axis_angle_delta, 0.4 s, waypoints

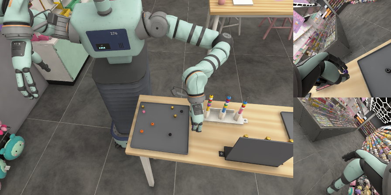R 527 -84 1250, 0 0 -100, 100 0 0, 81, tips 13 -10 103, 18 89 104, 3 90 105. L 491 371 917, 0 0 -100, -98 -19 0, 10, tips 12 -27 104, 20 -49 105, 5 -49 105. Base. Camera 866 248 1592, -62 -9 -78, -3 100 -9

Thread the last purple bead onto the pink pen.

right position: 0.0 0.0 0.0
left position: -3.3 7.6 5.0; rotation: 0.07 0.04 1.00 5.0; gripper: 0.8; thumb: 0.0 -0.1 0.0; index: 0.0 0.1 0.0; middle: 0.0 0.1 0.0
base: 0.0 0.0 0.0
